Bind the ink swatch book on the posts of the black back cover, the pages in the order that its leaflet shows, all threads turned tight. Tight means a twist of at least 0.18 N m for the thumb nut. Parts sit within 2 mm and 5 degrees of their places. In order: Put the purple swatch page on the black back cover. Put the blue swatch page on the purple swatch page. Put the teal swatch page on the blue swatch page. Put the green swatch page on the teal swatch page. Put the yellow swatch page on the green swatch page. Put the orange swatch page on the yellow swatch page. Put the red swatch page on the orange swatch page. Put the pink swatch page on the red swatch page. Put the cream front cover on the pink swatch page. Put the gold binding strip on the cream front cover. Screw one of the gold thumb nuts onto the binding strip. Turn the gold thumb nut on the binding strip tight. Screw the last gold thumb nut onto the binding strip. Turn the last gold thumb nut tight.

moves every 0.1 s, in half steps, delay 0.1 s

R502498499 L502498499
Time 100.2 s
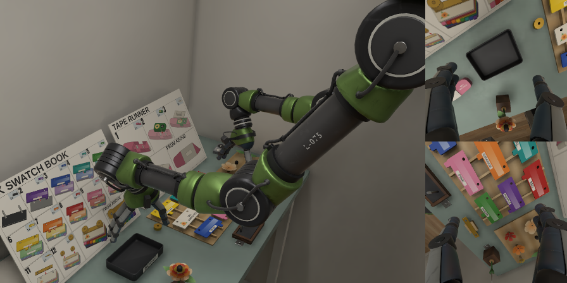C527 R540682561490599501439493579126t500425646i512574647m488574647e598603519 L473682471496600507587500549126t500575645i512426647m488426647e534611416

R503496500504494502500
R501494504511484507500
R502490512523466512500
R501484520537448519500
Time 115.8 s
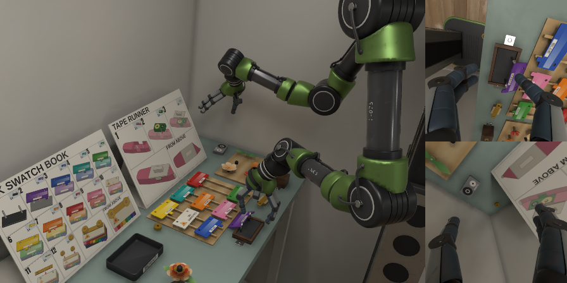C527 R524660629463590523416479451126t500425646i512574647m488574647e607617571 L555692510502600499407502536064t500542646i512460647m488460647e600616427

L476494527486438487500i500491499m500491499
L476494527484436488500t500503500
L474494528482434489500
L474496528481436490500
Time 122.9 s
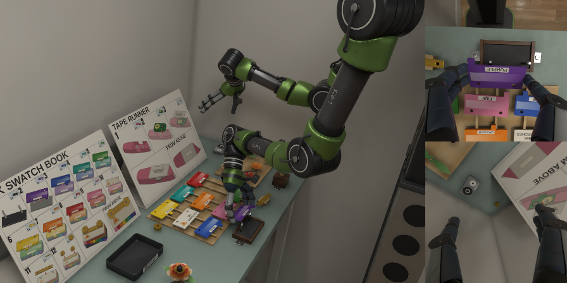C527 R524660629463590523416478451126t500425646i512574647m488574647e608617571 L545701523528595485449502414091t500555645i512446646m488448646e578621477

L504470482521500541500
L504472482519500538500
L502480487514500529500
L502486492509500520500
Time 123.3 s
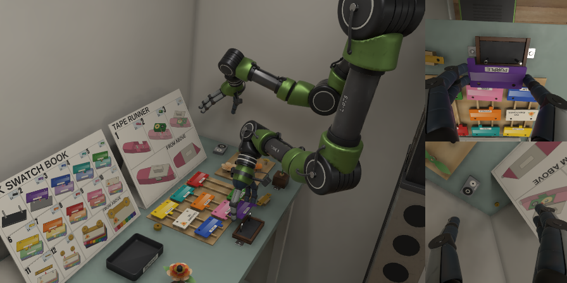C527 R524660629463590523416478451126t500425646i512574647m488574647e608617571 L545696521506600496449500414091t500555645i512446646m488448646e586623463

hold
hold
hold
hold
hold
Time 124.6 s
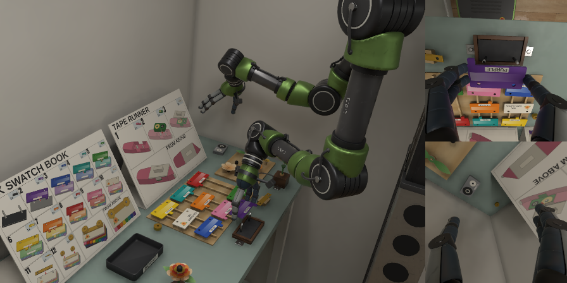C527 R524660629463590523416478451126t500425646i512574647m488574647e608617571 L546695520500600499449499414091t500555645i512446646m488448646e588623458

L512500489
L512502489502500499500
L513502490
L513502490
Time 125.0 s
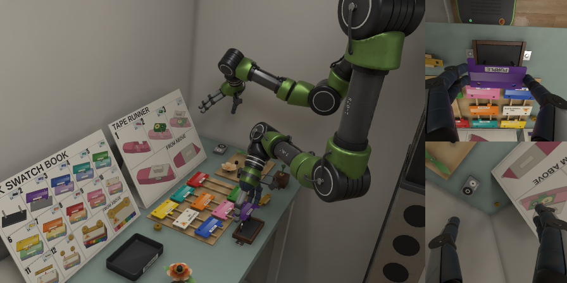C527 R524660629463590523416478451126t500425646i512574647m488574647e608617571 L548695518500600499449499414091t500555645i512446646m488448646e589623455

L512502489
L512502489
L512504489
L513504490
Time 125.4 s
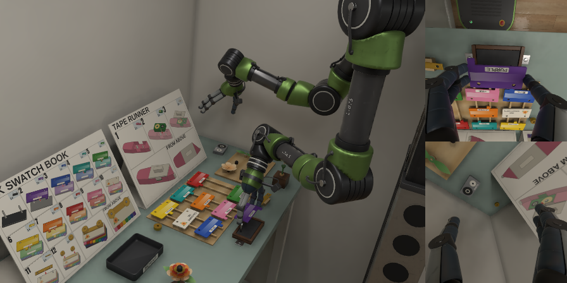C527 R524660629463590523416478451126t500425646i512574647m488574647e608617571 L549695516500600499449500414091t500555645i512446646m488448646e590623453

L512504489
L512504489
L512504489502500499500
L511504491
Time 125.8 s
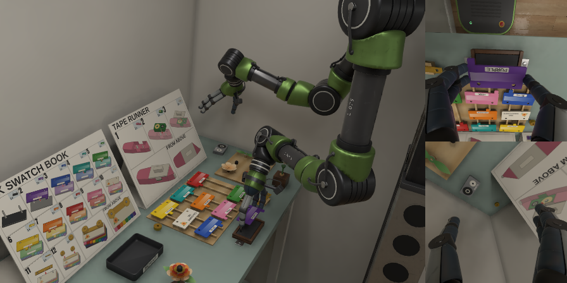C527 R524660629463590523416478451126t500425646i512574647m488574647e608617571 L551696515500600500449500414091t500555645i512446646m488448646e591622451

L509504492
hold
L503504498
L502506499
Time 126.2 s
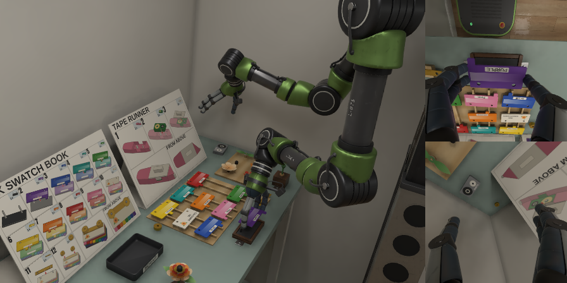C527 R524660629463590523416478451126t500425646i512574647m488574647e608617571 L553697514500600500449500414091t500555645i512446646m488448646e591622450

L502508499
L502508499
L502510499
L500510500
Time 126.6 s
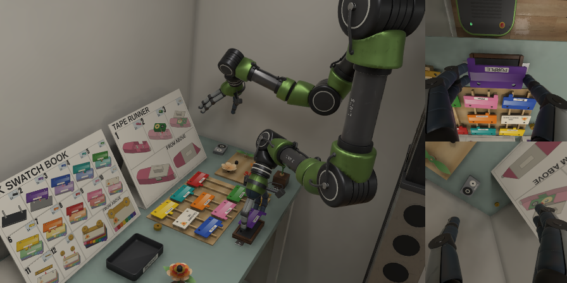C527 R524660629463590523416478451126t500425646i512574647m488574647e608617571 L553698514500600500449500414091t500555645i512446646m488448646e591622450

L500508500
hold
hold
hold
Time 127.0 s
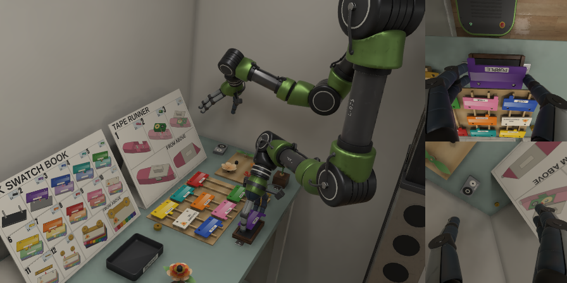C527 R524660629463590523416478451126t500425646i512574647m488574647e608617571 L553700514500600500449500414091t500555645i512446646m488448646e591622451

L501508497
L503516496
L502522499
L502522499
L502518499
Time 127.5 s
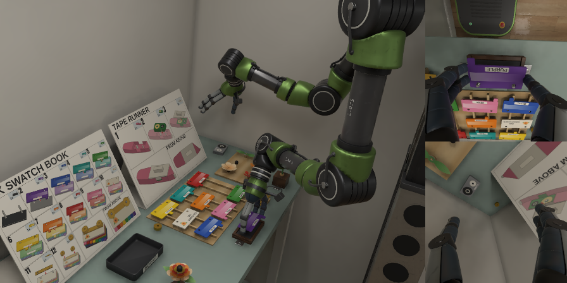C527 R524660629463590523416478451126t500425646i512574647m488574647e608617571 L553702514500600500449500414091t500555645i512446646m488448646e591622451

L502512499t500491501i500508501m500508500
Lt500497500i500503500m500503500
L502502499t500501500i500499500m500499500
Lt500502500i500498500m500498500
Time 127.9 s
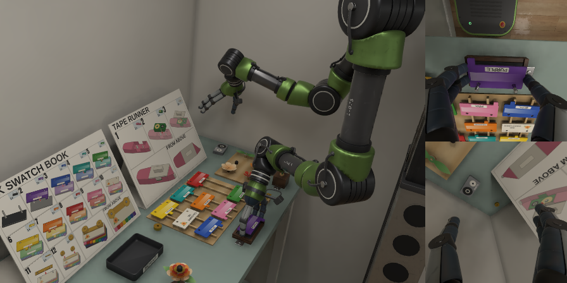C527 R524660629463590523416478451126t500425646i512574647m488574647e608617571 L553704514500600500449500414092t500556645i512446646m488447646e590622452

Lt500503500i500497500m500497500
Lt500504500i500496500m500496500
Lt500504500i500496500m500494500
Lt500502500m500496500
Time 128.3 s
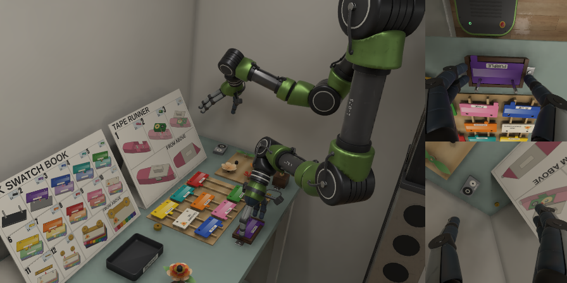C527 R524660629463590523416478451126t500425646i512574647m488574647e608617571 L553704514500600500449500414099t500559645i512443646m488444646e590622452

hold
hold
L502496499t500495500i500505500m500505500
L502482499t500487500i500513500m500513500
L502466499t500487500i500513500m500513500
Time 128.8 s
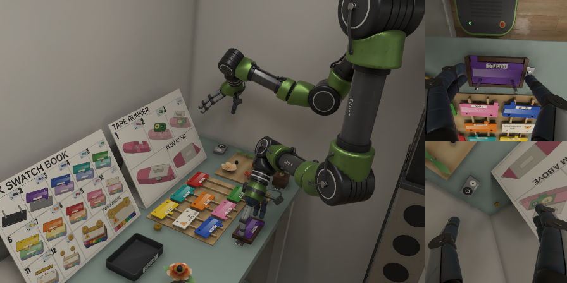C527 R524660629463590523416478451126t500425646i512574647m488574647e608617571 L553704514500600500449500414098t500558645i512443646m488443646e590622452

L499446498501502502500t500487500i500512500m500513500
L495436498501510502500t500487500i500512500m500513500
L480448497501530502500t500498500i500501500m500501500
L463468495498554501500t500495500i500504500m500503500
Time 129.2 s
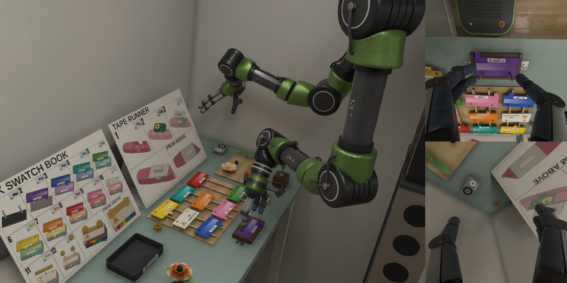C527 R524660629463590523416478451126t500425646i512574647m488574647e608617571 L552696514500600501447500415065t500542645i512459646m488460646e591622450

L443488493498582501500t500496500i500504500m500504500
L430496493498602501500t500495500
L424498492499614503500t500496500i500505500m500505500
L422498491499620503500t500496500i500502500m500502500
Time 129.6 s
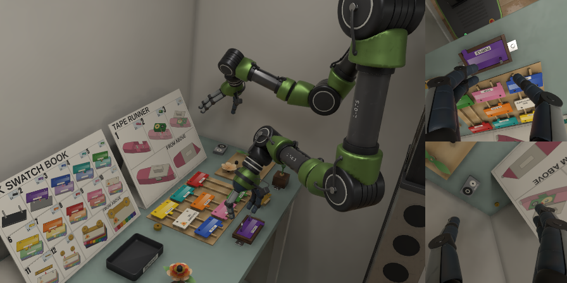C527 R524660629463590523416478451126t500425646i512574647m488574647e608617571 L543693513501600500415501448058t500538645i512462646m488463646e594622446

L422498491502620503500t500492499i500506499m500505499
L422500491501618502500t500498500i500502500m500502500
L423500493502606503500t500502500m500500501
L428502494503590505500m500499501
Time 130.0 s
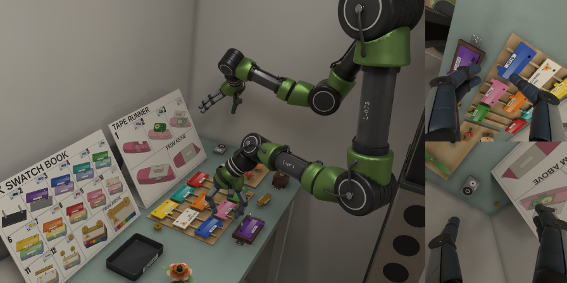C527 R524660629463590523416478451126t500425646i512574647m488574647e608617571 L530694512502600499401502514050t500533645i512466646m488466646e599621444

L443516497503564505500
L462532498502540503500
L482540496501520502500
L494534497
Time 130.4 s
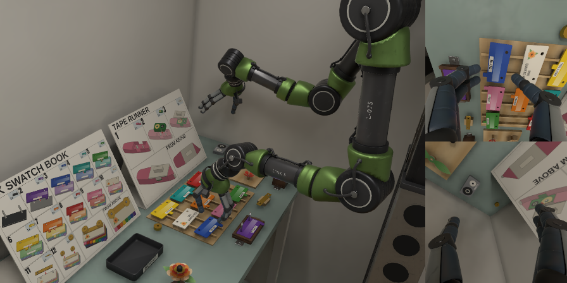C527 R524660629463590523416478451126t500425646i512574647m488574647e608617571 L521697511500600499412500548053t500536645i512465646m488465647e601621448

L501522497
L502512499
hold
hold
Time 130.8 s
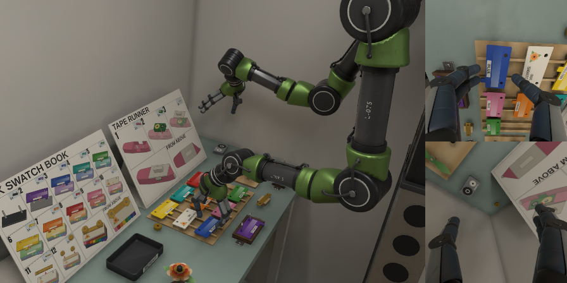C527 R524660629463590523416478451126t500425646i512574647m488574647e608617571 L520701511500600500413500550053t500536645i512465646m488465647e600621449

hold
L502500499
L500504500
L501508502
L501512502501502502500
L501514502
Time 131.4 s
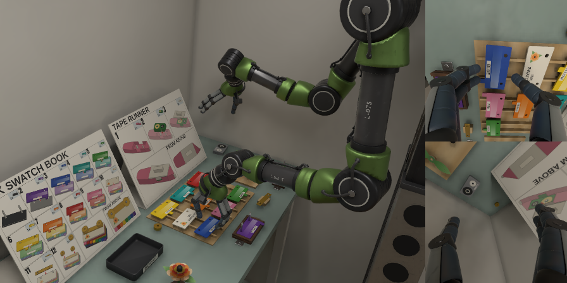C527 R524660629463590523416478451126t500425646i512574647m488574647e608617571 L520702511500600500413500550053t500536645i512465646m488465647e600621449

L503514501
L502512499502500499500
L502512499
L502514499
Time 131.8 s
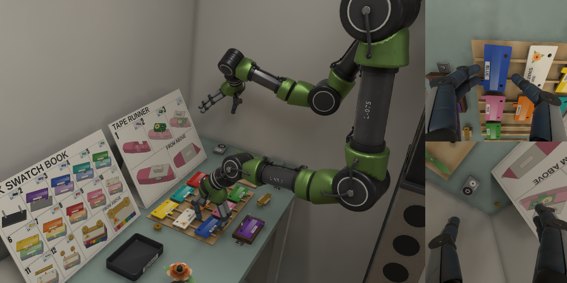C527 R524660629463590523416478451126t500425646i512574647m488574647e608617571 L520704511499600500414499551053t500536645i512465646m488465647e599622450

L502514499
L502514499
L502514499
L502512499
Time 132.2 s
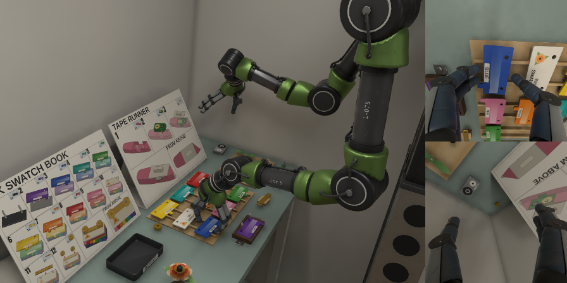C527 R524660629463590523416478451126t500425646i512574647m488574647e608617571 L520706511500600501414499551053t500536645i512465646m488465647e598622450

L502508499
hold
hold
Lt500496500i500504500m500504500
Li500505500m500505500
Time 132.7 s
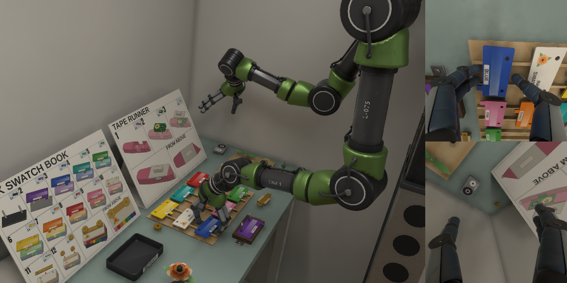C527 R524660629463590523416478451126t500425646i512574647m488574647e608617571 L520708511500600501414500551053t500536645i512466646m488465647e598622451

Lt500495500m500505500
Lt500496500i500505500m500505500
Lt500496500i500505500m500505500
Lt500496500i500505500m500505500
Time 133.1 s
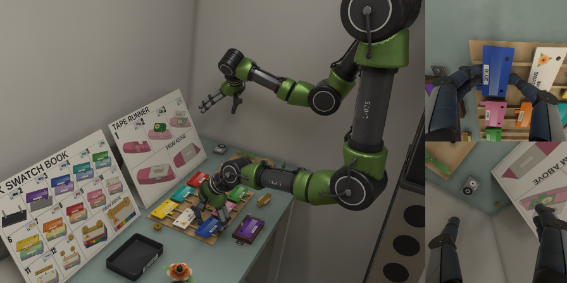C527 R524660629463590523416478451126t500425646i512574647m488574647e608617571 L520708511500600500414500551046t500531645i512469646m488467647e598622451

Lt500501500i500499500m500505500
Lt500500501i500501500m500501500
Lt500496499i500504499m500504499
Lt500490498i500507499m500506499
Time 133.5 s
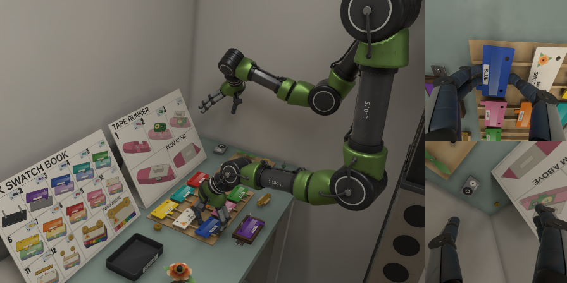C527 R524660629463590523416478451126t500425646i512574647m488574647e608617571 L520708511500600501414500551044t500530646i512469647m488468647e598622451

L502500499t500488497i500509498m500509498
L502490499i500509498
L502474499i500510498m500510498
L503446501
L509426500
